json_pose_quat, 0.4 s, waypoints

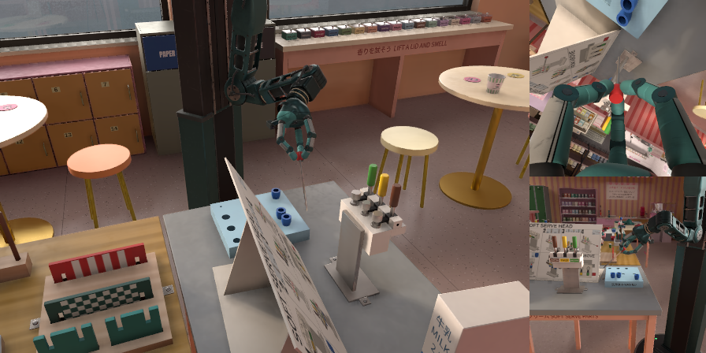R 319 -184 215, 45 -56 -70, 69 72 -14, 11, tips 0 -15 151, 11 6 151, -13 8 152. Base. Camera 750 -1090 750, -44 74 -52, 86 51 0
{"arm": {"position": [0.319, -0.184, 0.215], "rotation": [0.333, 0.319, 0.864, -0.202], "gripper": 0.011, "thumb": [0.000, -0.015, 0.151], "index": [0.011, 0.006, 0.151], "middle": [-0.013, 0.008, 0.152]}, "base": [0.000, 0.000, 0.000]}

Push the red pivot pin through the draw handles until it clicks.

{"arm": {"position": [0.371, -0.148, 0.208], "rotation": [0.534, 0.272, 0.762, -0.246], "gripper": 0.010, "thumb": [0.000, 0.006, 0.139], "index": [-0.016, -0.009, 0.131], "middle": [0.014, -0.008, 0.132]}}
